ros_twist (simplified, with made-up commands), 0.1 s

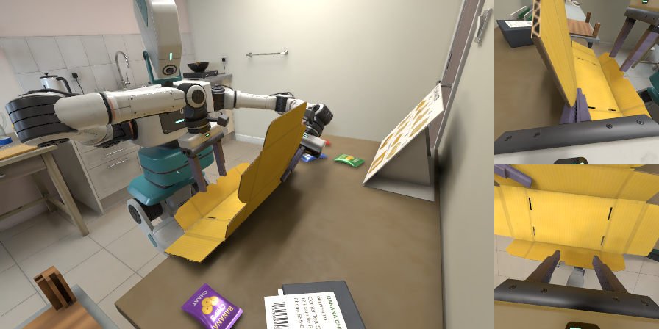R 348 -92 83, 3 8 -100, 7 -99 -8, 81. L 501 59 66, -11 -82 -57, -95 -8 29, 3. Camera 849 -502 451, -59 67 -45, 78 63 -7

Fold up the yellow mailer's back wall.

right_twist: {linear: {x: 0.005, y: -0.164, z: 0.027}, angular: {x: 0.37, y: -0.23, z: 0.02}}
right_gripper: {position: 0.041}
left_twist: {linear: {x: 0.083, y: 0.039, z: -0.047}, angular: {x: 0.02, y: -0.48, z: 0.00}}
left_gripper: {position: 0.000}
